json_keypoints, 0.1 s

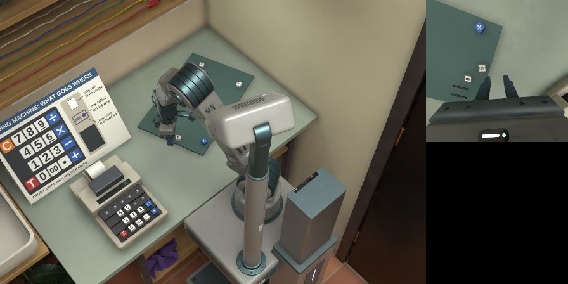R 452 48 71, 0 1 -100, -71 71 1, 29. Base. Camera -530 623 1674, 45 -35 -82, -65 -76 -3
{"arm": {"points": [452.2, 47.5, 190.9, 469.1, 31.0, 70.8, 434.9, 65.4, 71.1]}, "base": [0.0, 0.0, 0.000]}

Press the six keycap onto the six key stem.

{"arm": {"points": [466.5, 15.5, 174.7, 482.8, -2.4, 54.7, 450.6, 34.0, 54.7]}, "base": [0.0, 0.1, 0.000]}
